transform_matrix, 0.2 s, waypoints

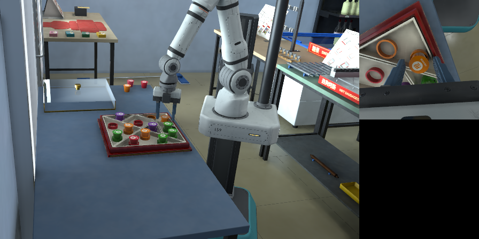R 227 -265 831, 0 0 -100, -10 100 0, 54. Base. Camera 1694 -28 1478, -91 -11 -40, -16 98 9
matrix: -0.995 -0.098 -0.003 0.227 -0.098 0.995 0.001 -0.265 0.003 0.001 -1.000 0.831; gripper: 0.054
base: 0.000 0.000 0.000

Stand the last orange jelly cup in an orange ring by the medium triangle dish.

matrix: -0.995 -0.102 0.002 0.227 -0.102 0.995 0.005 -0.265 -0.002 0.005 -1.000 0.834
